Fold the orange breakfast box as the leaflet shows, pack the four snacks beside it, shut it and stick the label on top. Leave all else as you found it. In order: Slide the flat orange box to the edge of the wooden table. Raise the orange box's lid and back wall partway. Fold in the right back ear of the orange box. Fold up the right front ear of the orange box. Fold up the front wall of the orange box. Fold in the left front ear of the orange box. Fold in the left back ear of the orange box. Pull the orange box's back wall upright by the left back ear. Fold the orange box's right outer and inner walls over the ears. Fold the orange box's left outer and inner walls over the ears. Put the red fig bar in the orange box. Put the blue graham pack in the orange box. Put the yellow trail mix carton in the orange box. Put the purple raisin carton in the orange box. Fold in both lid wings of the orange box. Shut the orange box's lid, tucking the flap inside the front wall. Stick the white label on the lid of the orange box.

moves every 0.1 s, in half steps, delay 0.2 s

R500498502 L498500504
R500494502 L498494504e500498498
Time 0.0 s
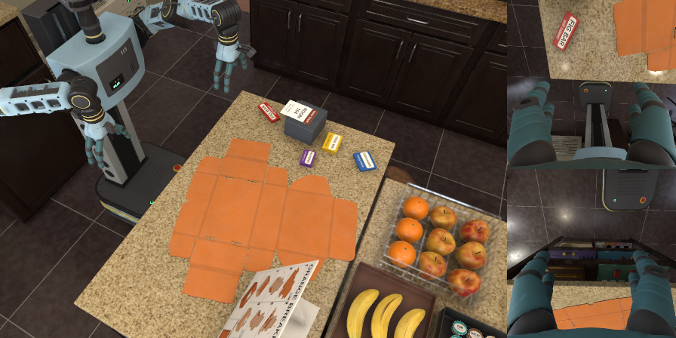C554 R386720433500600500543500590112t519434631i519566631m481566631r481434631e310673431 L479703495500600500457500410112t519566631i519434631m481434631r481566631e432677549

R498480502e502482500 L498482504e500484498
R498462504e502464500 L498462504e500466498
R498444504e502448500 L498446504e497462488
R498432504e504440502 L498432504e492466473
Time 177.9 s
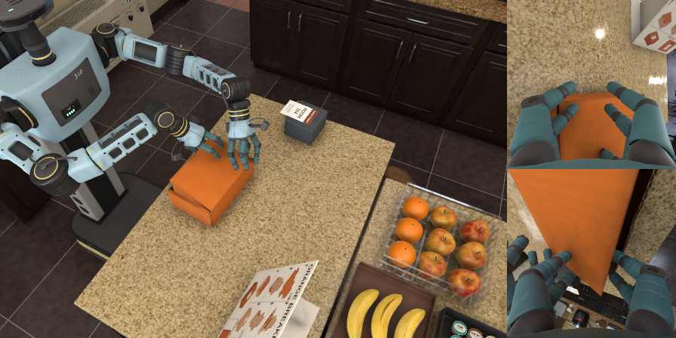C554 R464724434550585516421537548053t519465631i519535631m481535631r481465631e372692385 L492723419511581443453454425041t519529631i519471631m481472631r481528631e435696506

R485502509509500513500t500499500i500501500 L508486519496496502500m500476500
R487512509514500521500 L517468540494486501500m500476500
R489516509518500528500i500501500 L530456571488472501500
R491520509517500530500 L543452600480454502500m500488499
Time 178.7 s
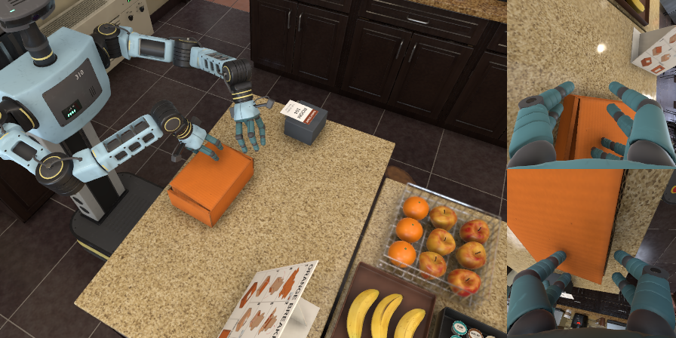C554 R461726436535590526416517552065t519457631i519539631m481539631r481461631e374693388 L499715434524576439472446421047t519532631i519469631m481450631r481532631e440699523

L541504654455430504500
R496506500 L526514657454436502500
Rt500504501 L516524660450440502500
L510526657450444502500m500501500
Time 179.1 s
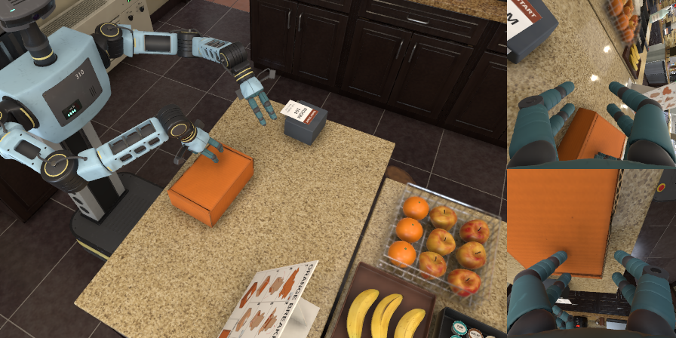C554 R461729436528591530415509553064t518459631i519539631m481539631r481461631e376693390 L510714462553560441511425434047t519532631i519469631m481467631r481532631e435709554

L507528649452448502500
L505524627458456500500
Rt501505500 L502518593470468501500
L501510558480478500500
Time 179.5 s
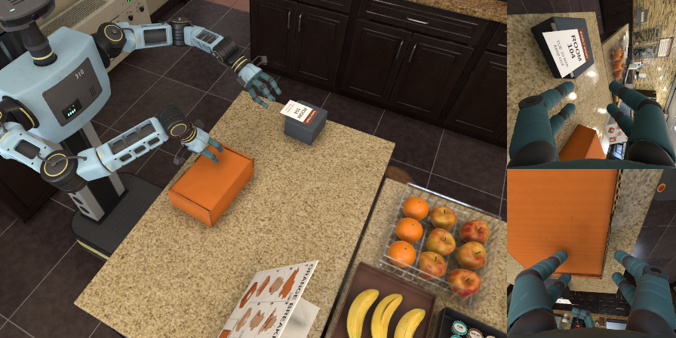C554 R461728436529591530416509553064t518459631i519539631m481539631r481461631e376693390 L512717486570545445527412461047t519532631i519469631m481468631r481532631e424710572

L500504528
hold
hold
hold
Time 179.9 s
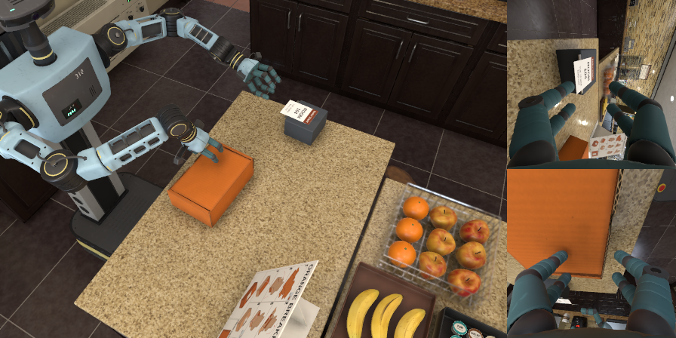C554 R461728436529591530415510553063t519460631i519539631m481539631r481461631e376694390 L513720499578538451531407479047t519532631i519469631m481468631r481532631e417706581

R496480500502500500500t500506500i500497500m500496500r500504500 L506518497t500496500i500503500m500504500r500496500
R497456494500496498500t500512500i500488500m500488500r500512500 L517538493t500495500i500505500m500505500r500495500
R496436476495486492500t500512500m500488500r500512500 L527556486t500495500m500505500r500495500
R496436451487472483500t500512500i500488500m500488500r500512500 L534562483498500502500t500495500i500505500m500505500r500494500
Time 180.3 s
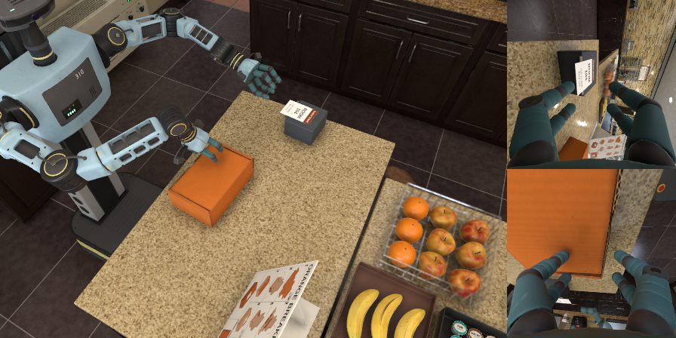C554 R461727436529591530415510552058t519464631i519538631m481538631r481462631e376693390 L514721499579537451531407479044t519530631i519469631m481469631r481531631e417707581

R497448419479454470500t500513500i500487500m500488500r500512500 L538554479t500495500i500505500m500505500r500494500
R497466391471438459500t500513500i500487500m500488500r500512500 L538540475500500500500t500495500i500505500m500505500r500494500
R497478373464428453500t500509500i500487500m500488500r500512500 L534524475t500495500i500505500m500506500r500494500
R496484367462424451500t500506500i500494500m500495500r500505500 L530512477t500495500i500505500m500505500r500494500
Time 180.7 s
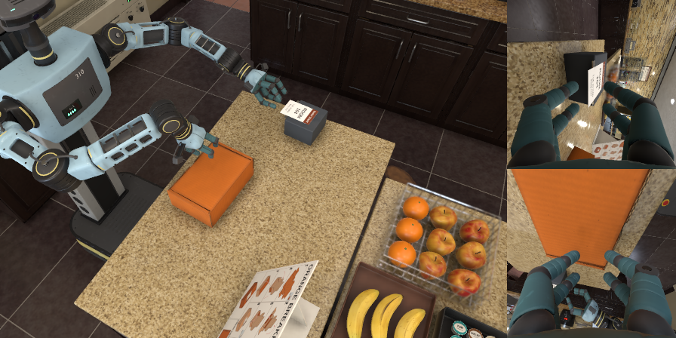C554 R461717427534590528409523535029t519479631i519524631m481524631r481476631e374689387 L520731497578538450532407480033t519524631i519475631m481475631r481524631e420713576

R495486369462424449500t500503500i500495500m500495500r500505500 L519504484t500495500i500505500m500505500r500494500
R495488377464428453500t500503499i500496499m500497499r500503499 L511500491t500495500i500505500m500505500r500494500
R495490397469440459500t500506498i500491497m500491497r500509497 Lt500495500i500505500m500505500r500494500
R497492423477454470500t500501500i500499500m500497500r500502500 Lt500495500i500505500m500505500r500494500
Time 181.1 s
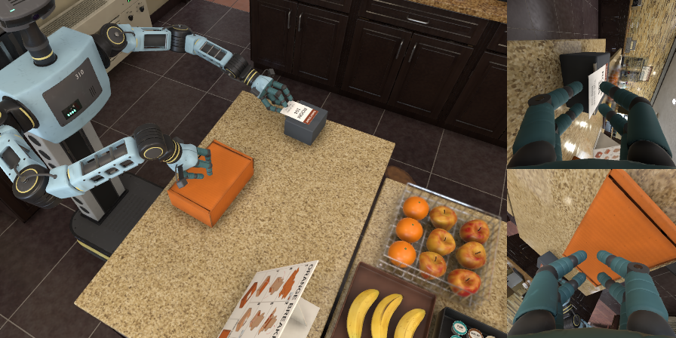C554 R462714403548583529418554483011t519487631i519514631m481515631r481485631e363692375 L526734493578538450532407480020t519517631i519481631m481481631r481517631e424717570

R498496456486474481500 Lt500495500i500505500m500505500r500494500
R498498480493488491500 Lt500495500i500505500m500505500r500494500
Rm500501501 Lt500495500i500505500m500505500r500494500
Rt500499500 Lt500495500i500505500m500505500r500494500
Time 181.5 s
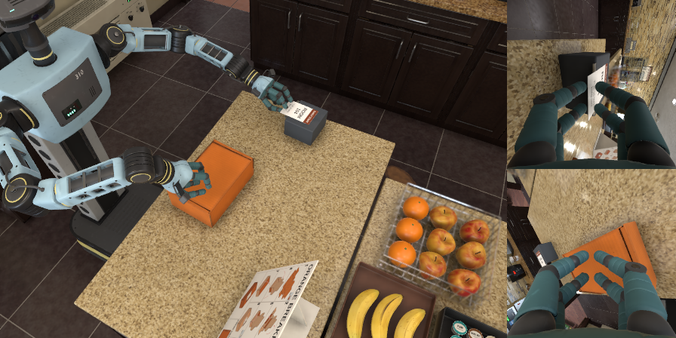C554 R462713393553579531431562462007t519489631i519512631m481512631r481488631e359693372 L526733493578538451532407480010t519512631i519486631m481486631r481511631e424717569

Lt500495500i500505500m500505500
Lt500496500i500505500m500505500
L498496500t500499500i500501500m500501500r500498499
L498492500t500496498i500506497m500507497r500492496
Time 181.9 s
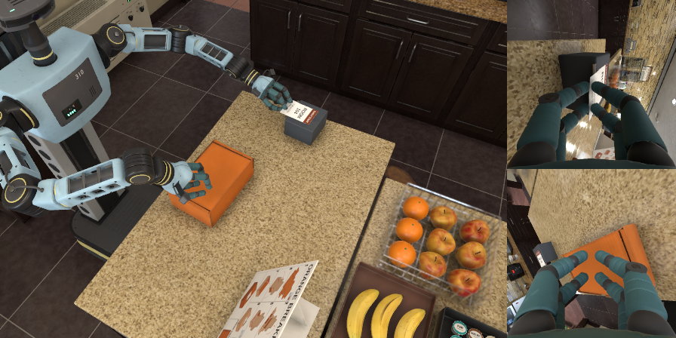C554 R462713393554579530432562461009t519487631i519513631m481513631r481487631e359693372 L526733493578538451532407480000t519506632i519491631m481491632r481506632e424717569

L498482500t500492496i500512494m500512494r500486493
L498468500t500490494i500516491m500517491r500482490
L496450500i500515492m500515492r500483491
L494432501i500514493
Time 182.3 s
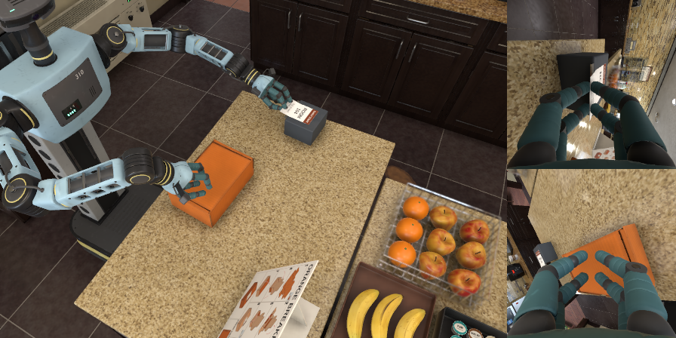C554 R462714393553579530432562461009t519487631i519513631m481513631r481487631e359693372 L526732493578538451532407480000t519505631i519492631m481492631r481505631e424717569

L494418499
L496416500
L498428498
L498444500
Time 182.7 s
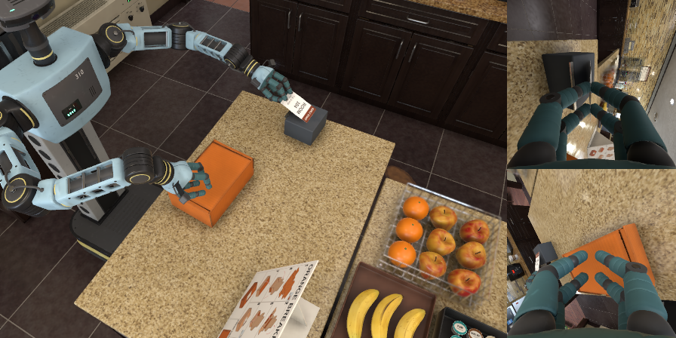C554 R462713393554579530432562461009t519487631i519513631m481513631r481487631e359693372 L526719493578538451532407480000t519505630i519493630m481493631r481504631e425713569

L498466500
hold
hold
hold
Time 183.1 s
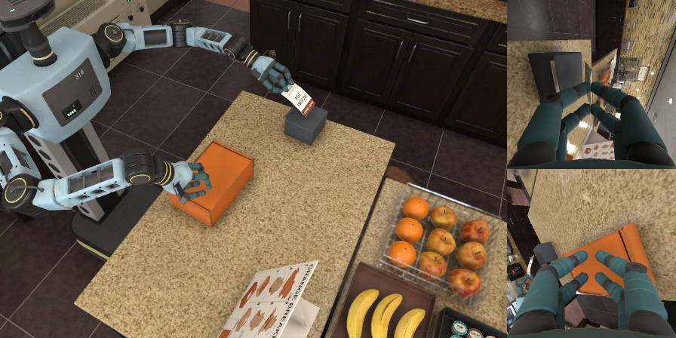C554 R462713393553579530432562461009t519487631i519513631m481513631r481487631e359693372 L526712493578538451532407480000t519504630i519493630m481493631r481504631e427711569

hold
L496498500
hold
R496498502 L496498500
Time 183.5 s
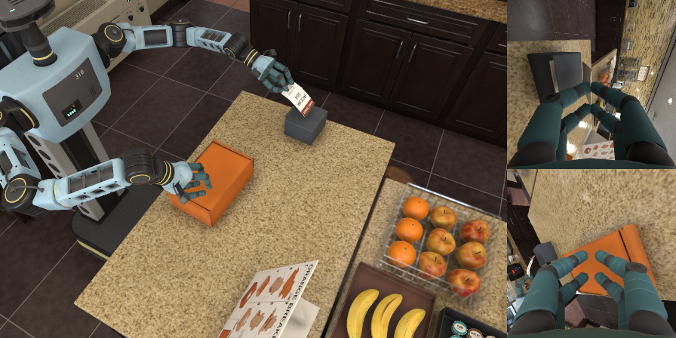C554 R462713393553579530432562461009t519487631i519513631m481513631r481487631e359693372 L526712493578538451532407480000t519504630i519493630m481493631r481504631e427711569

hold
Lt500492496m500515492
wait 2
L476496478500500502500e502500496
L452494454502500502500e505500492
L424490425502500504500
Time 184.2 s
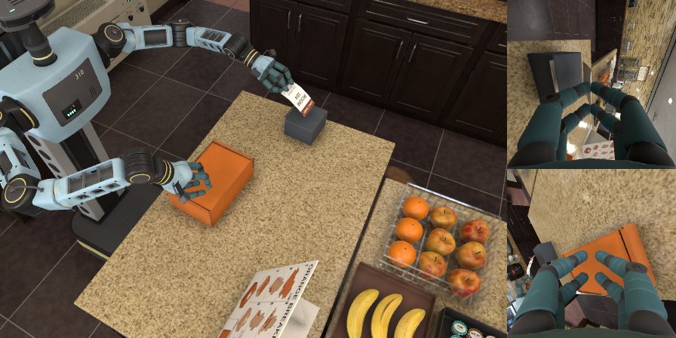C554 R462713393554579530432562461009t519487631i519513631m481513631r481487631e359693372 L526712493578538451532407480000t519505630i519493630m481493631r481504631e427711569

L408488410504500504500
L398488399503500506500
L395488396503500506500
L393488394503500506500t500493497
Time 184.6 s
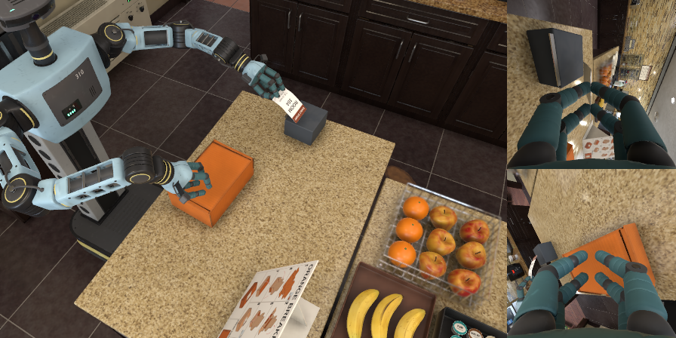C554 R462713393553579530432561461009t519487631i519513631m481513631r481487631e359693372 L514711481578540451534408478000t519505630i519493630m481493631r481504631e428713565

L393488394505500506500
L393486394505500506500
L393488394505500506500
L393488394503500506500
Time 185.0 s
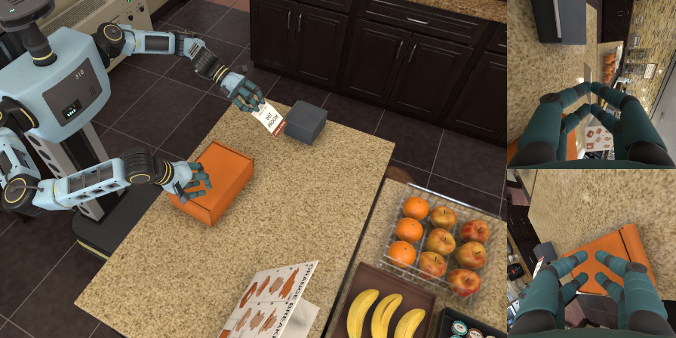C554 R462713393553579530432561461009t519487631i519513631m481513631r481487631e359693372 L499710465576544452537410477000t519505630i519493630m481493631r481504631e431716557

L393488396503500506500
R500500502 L393488396503500506500e516482391
R501500506500498500500 L393488396503502508500e517452397
R507504513 L397490397503502506500e516428405
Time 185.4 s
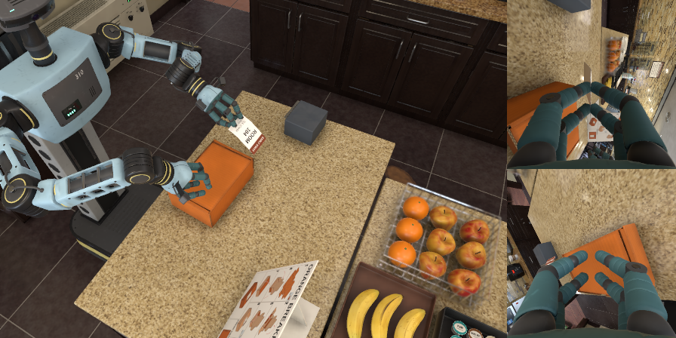C554 R462713393553579530432561461009t519487631i519513631m481513631r481487631e359693372 L481708447575548454540412475000t519505630i519493630m481493631r481504631e435717540

R512506521 L402498403503500506500e512418413
R517508532 L415514414504500504500e503430422
R521508536 L428532427e496446433
R523508540 L446546447e494462453
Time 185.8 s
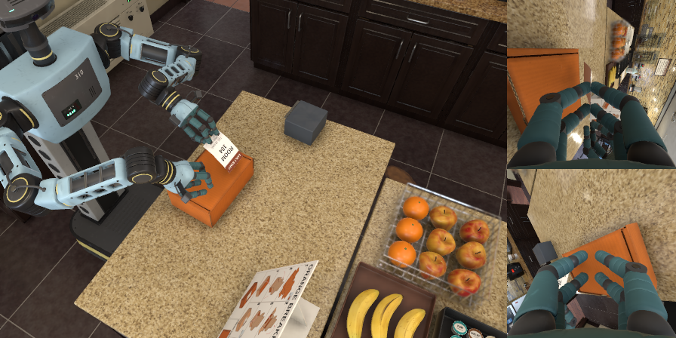C554 R463714394553579531432561460009t519487631i519513631m481513631r481487631e360693373 L464707429573551455544414473000t519505630i519493630m481493631r481504631e438708523

R523508540 L461556464e495476469
R522508542 L475558482
R523510540 L484554495
R519516536 L492544501
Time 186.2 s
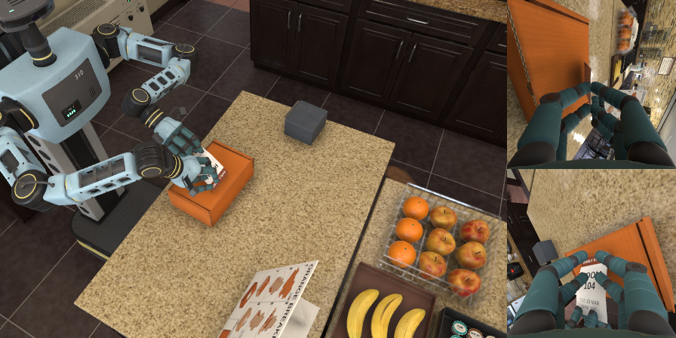C554 R467716400553579531432561460009t519487631i519513631m481513631r481487631e364694376 L454714418573553456545415472000t519505630i519493630m481493631r481504631e438700514

R514524527 L496534504
R507526517 L496520504e501502506
R503524510 Le502490502
R500514504 L498502502
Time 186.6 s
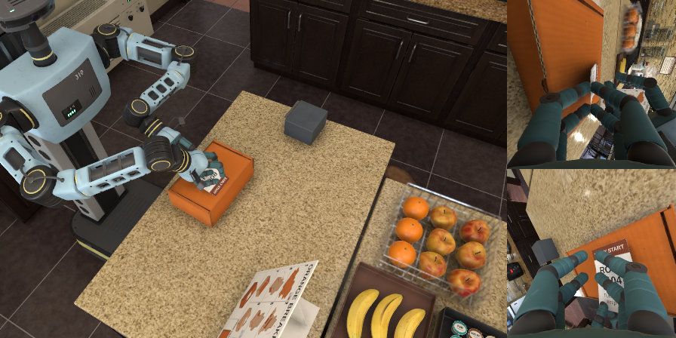C554 R470718406553579531432561460009t519487631i519513631m481513631r481487631e367694379 L452722417572553455545415472000t519505630i519493630m481493631r481504631e437702513

hold
R498502502
hold
L498498502
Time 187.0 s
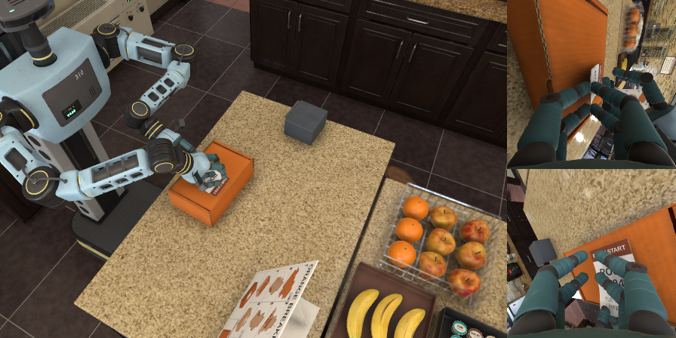C554 R471722407553579531432561460009t519487631i519513631m481513631r481487631e367696380 L452723417572553455545415472000t519505630i519493630m481493631r481504631e438701514

hold
hold
hold
R498498504 L500498504
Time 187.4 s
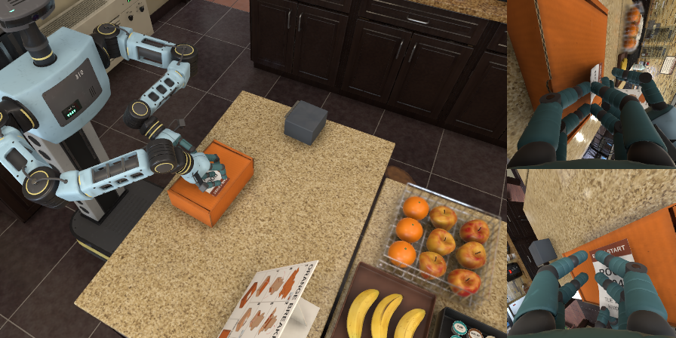C554 R471722407553579531432561460009t519487631i519513631m481513631r481487631e367696380 L452723417572553455545415472000t519505630i519493630m481493631r481504631e438701514

hold
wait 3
R498516502
R498532502
R498544502
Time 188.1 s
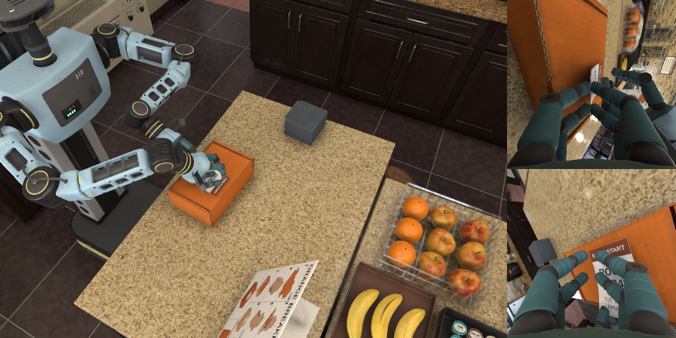C554 R471722408553579531432561460009t519487631i519513631m481513631r481487631e367696380 L452723418572553455545415472000t519505630i519493630m481493631r481504631e438701514

R498540500
R498528500
R498518502500500500500
Rm500506502
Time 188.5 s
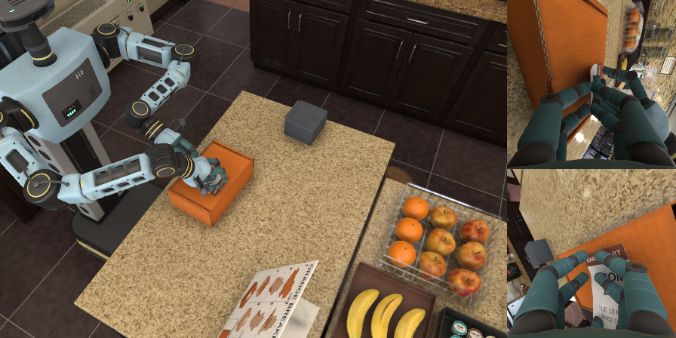C554 R471727408553579531432562460008t519487631i519512631m481510630r481487631e367698379 L452723418572553455545415472000t519505630i519493630m481493631r481504631e438701514

Ri500505502m500509503
Ri500507503m500510503 L498498502
Ri500508503m500511504
Ri500509503m500512504
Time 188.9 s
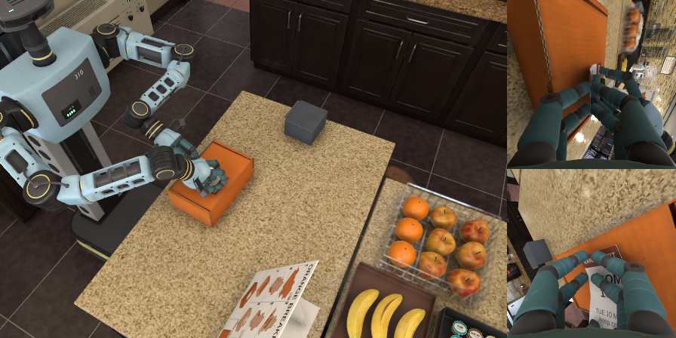C554 R470729407553579531432562461004t519487631i519507629m481506629r481487631e367699379 L452723418572553455545415472000t519505630i519493630m481493630r481504631e438701514

Ri500510504m500513505
Ri500511504m500514505 Lt500497499i500507497m500508496r500491496
Ri500512504m500515505 Lt500501500i500499500m500499500r500499500
Ri500513504m500516505 Lt500502500i500498500m500498500r500502500
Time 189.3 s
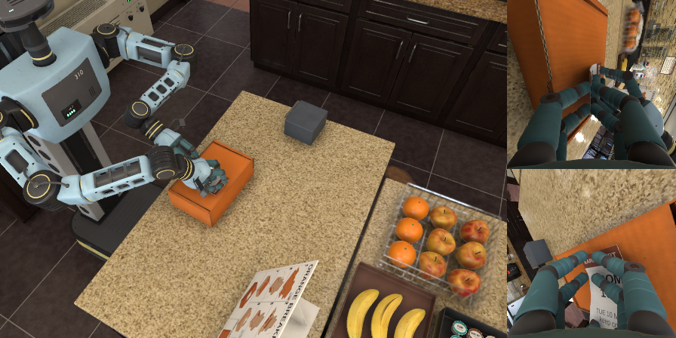C554 R471728407553579531432562461004t519487631i519508629m481507629r481487631e367699379 L452723418572553455545415472000t519505630i519493630m481493631r481504631e438701514

R500510502i500513504m500517505 Lt500504500i500496500m500496500r500504500
Ri500514504m500517505 Lt500507500i500494500m500494500r500510500
Rm500518505 Lt500507500i500493500m500494499
Ri500515505 Lt500505501i500497501m500495499
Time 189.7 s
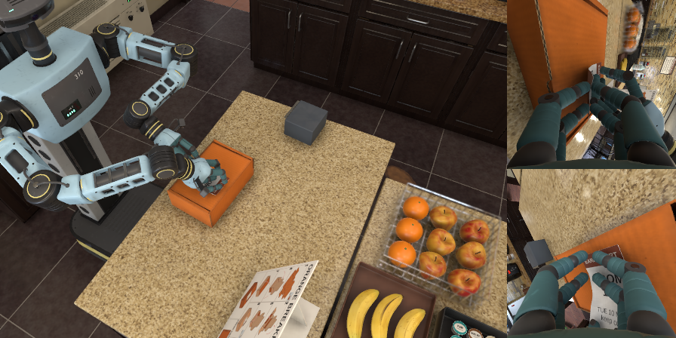C554 R471728408554578531432562461005t519487631i519509630m481509630r481487631e367699379 L452723418572553455545415472001t519507630i519490631m481489631r481506631e438701514

Ri500515505m500518504
Ri500516505m500519504
Lm500501499
Ri500516505m500519504 Lm500502499
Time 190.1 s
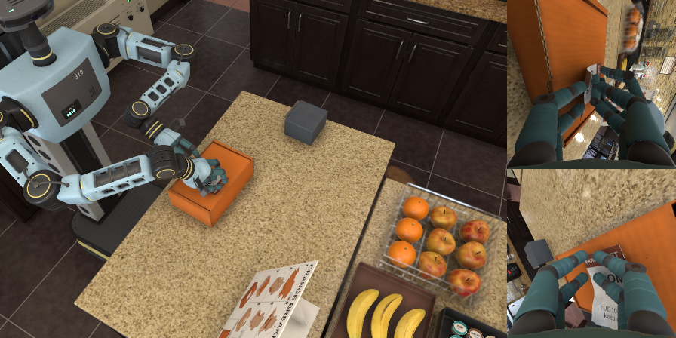C554 R471728408554578531432562461006t519487631i519510630m481510631r481487631e367699379 L452723418572553455545415472012t519514631i519485631m481481631r481514631e438701514

Ri500517505 Lm500503499
Rm500519504 Lm500503499
Rm500519504 Lm500504499
Ri500518504m500519504 L498498502m500504499
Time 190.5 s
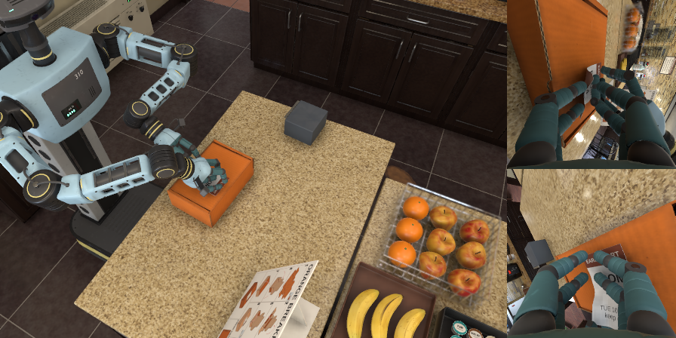C554 R471728408554578531432562461007t519487631i519511631m481511631r481487631e367699379 L452723418572553455545415472012t519514631i519486631m481481631r481515631e438701514

L489500507
Rm500520504 L481502512
Ri500518504 L468504519m500504500e503494508
Ri500518504 L458502526m500505499e503480506
